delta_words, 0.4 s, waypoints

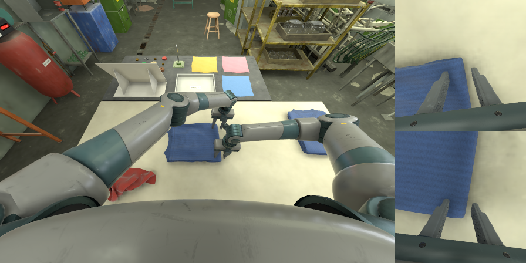R 135 750 294, -11 99 0, 99 11 -1, 47. L 135 749 502, -11 99 -1, 99 11 0, 48. Base. Head 0 58. Camera 1598, 0 85 53, 100 0 0

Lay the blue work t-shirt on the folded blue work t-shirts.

R right 1 down 13 tipaway 0 L right 1 down 13 tipaway 0 B500500500
